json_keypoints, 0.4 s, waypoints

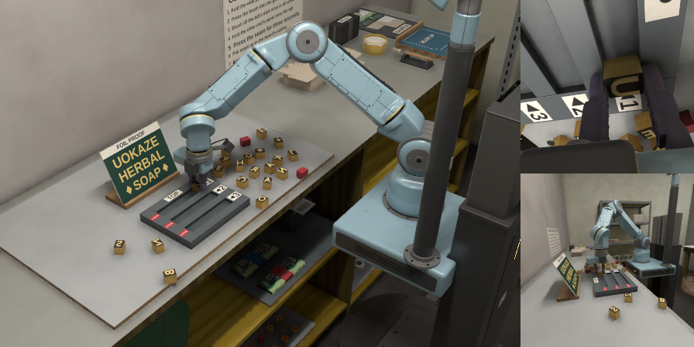R 491 373 51, -1 -1 -100, 100 1 -1, 26. Camera -496 1366 1064, 51 -64 -57, -78 -62 0
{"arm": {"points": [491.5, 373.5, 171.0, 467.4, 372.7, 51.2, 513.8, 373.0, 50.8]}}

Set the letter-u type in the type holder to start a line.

{"arm": {"points": [491.5, 373.4, 171.1, 459.9, 372.5, 51.4, 521.3, 372.9, 50.9]}}
